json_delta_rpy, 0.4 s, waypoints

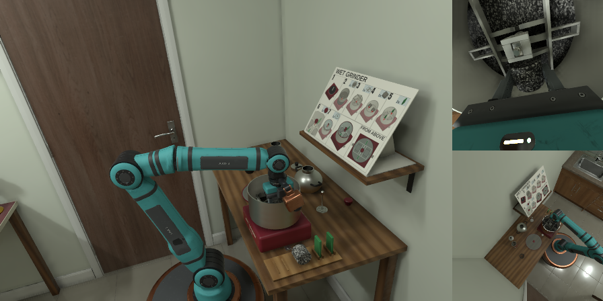R 387 49 159, 0 0 -100, 93 37 0, 57. Camera 385 -924 926, -16 88 -45, 99 12 -12

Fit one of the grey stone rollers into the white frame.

{"arm": {"position": {"x": 0.0, "y": 0.7, "z": -15.8}, "rotation": {"roll": 0.0, "pitch": -0.1, "yaw": 0.0}, "grip": 0.43}}
